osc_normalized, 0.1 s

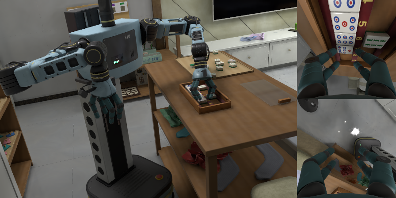R 373 -329 188, 0 0 -100, -100 -1 0, 56, tips 19 -36 131, 19 36 131, -19 36 131, -19 -36 131. L 416 201 47, 29 -32 -90, 58 81 -10, 43, tips 18 28 131, 19 -31 132, -19 -26 131, -19 26 131. Base. Camera 1112 -862 648, -64 64 -42, 74 67 -11

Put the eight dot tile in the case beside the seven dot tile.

[0.000, 0.000, 0.000, 0.000, 0.000, 0.000, 0.00, 0.000, 0.000, 0.000, 0.000, 0.000, 0.000, 0.000, 0.000, 0.000, 0.000, 0.000, 0.000, -0.034, 0.052, 0.068, -0.002, 0.014, 0.015, 0.12, 0.000, 0.000, 0.000, 0.000, 0.014, -0.006, 0.000, 0.000, 0.000, 0.000, 0.000, 0.000, 0.000, 0.000, 0.000]
